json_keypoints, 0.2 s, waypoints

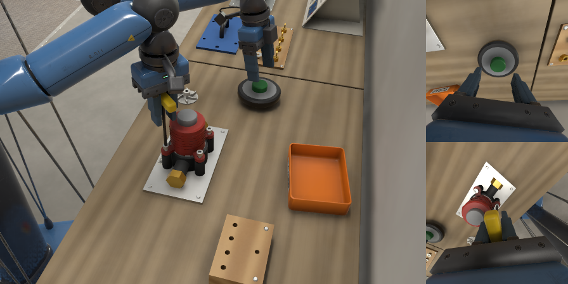R 376 101 154, 0 -1 -100, -58 -81 1, 22. L 489 412 94, 21 -5 -98, 21 98 0, 66. Base. Camera 692 -474 711, -25 67 -70, 93 36 2
{"right": {"points": [376.1, 102.0, 274.3, 387.9, 117.6, 154.1, 363.8, 83.8, 154.6]}, "left": {"points": [463.5, 417.5, 211.3, 497.7, 453.7, 94.0, 479.4, 369.7, 94.2]}, "base": [0.0, 0.0, 0.000]}

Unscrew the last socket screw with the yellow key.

{"right": {"points": [375.8, 101.0, 273.1, 377.3, 110.5, 153.0, 374.4, 90.7, 153.1]}, "left": {"points": [463.9, 417.8, 211.0, 498.1, 453.9, 93.6, 479.8, 369.9, 93.9]}}
